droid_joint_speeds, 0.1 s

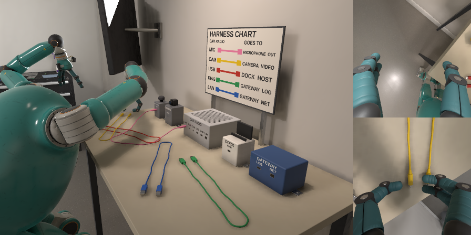R joints 135 14 -75 49 -75 95 113, 530 154 29, -9 8 -99, -67 73 12, 37, tips 0 -27 130, 12 26 131, -12 26 131. L joints 141 125 -65 126 -67 111 -35, 340 419 165, 24 9 -97, 33 -94 0, 126, tips 0 75 145, 12 -74 147, -12 -74 147. Torso joints 305. Base. Camera -184 -991 432, 65 69 -31, 73 -68 0

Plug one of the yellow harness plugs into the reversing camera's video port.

[-0.15, 0.09, -0.06, 0.29, -0.06, -0.16, 0.22, 0.77, 0.000, -0.056, -0.009, 0.000, 0.066, -0.009, 0.000, 0.066, -0.009, 0.00, 0.00, 0.00, 0.00, 0.00, 0.00, 0.00, 0.00, 0.000, 0.000, 0.000, 0.000, 0.000, 0.000, 0.000, 0.000, 0.000, 0.000, 0.000, 0.000, 0.00]
